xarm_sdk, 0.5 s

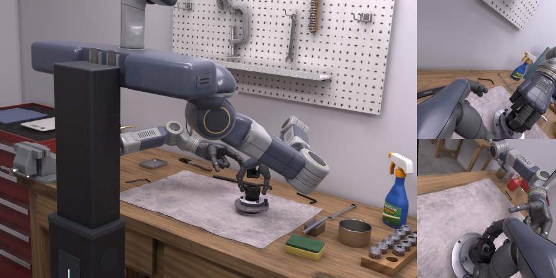R 484 -104 79, 0 -1 -100, -28 96 0, 53, tips 15 13 124, 24 81 126, 6 81 126, -10 40 66, -21 39 59. L 524 20 118, -27 -84 -47, -95 30 0, 93, tips 15 7 124, 24 -101 125, 7 -101 125, -10 -40 66, -22 -39 59. Base. Camera -932 -956 677, 78 57 -26, 60 -80 4
right.set_servo_cartesian([484.0, -104.0, 79.2, -179.7, -0.1, -164.0])
right.set_gripper_position(473)
right.move_thumb(15.3, 12.6, 124.5)
right.move_index(24.2, 81.0, 125.6)
right.move_middle(6.2, 81.0, 125.7)
right.move_ring(-9.6, 40.1, 66.3)
right.move_little(-20.9, 39.5, 59.2)
left.set_servo_cartesian([524.3, 19.7, 117.5, 179.8, -62.1, -107.4])
left.set_gripper_position(826)
left.move_thumb(15.2, 7.1, 124.3)
left.move_index(24.0, -101.1, 125.4)
left.move_middle(6.7, -101.1, 125.1)
left.move_ring(-10.1, -40.1, 65.9)
left.move_little(-21.6, -38.7, 59.5)
base.move(0.0, 0.0, 0.0)

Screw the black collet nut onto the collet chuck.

right.set_servo_cartesian([485.0, -101.4, 79.8, -180.2, -0.1, -131.2])
right.set_gripper_position(403)
right.move_thumb(14.4, 15.9, 124.5)
right.move_index(24.2, 76.5, 125.7)
right.move_middle(6.1, 78.8, 125.9)
right.move_little(-20.7, 39.5, 59.3)
left.set_servo_cartesian([524.4, 21.3, 117.5, 179.8, -62.1, -107.4])
left.move_thumb(15.3, 6.8, 124.3)
left.move_middle(6.6, -101.3, 125.1)
left.move_ring(-10.1, -40.2, 66.0)
left.move_little(-21.3, -38.6, 59.4)
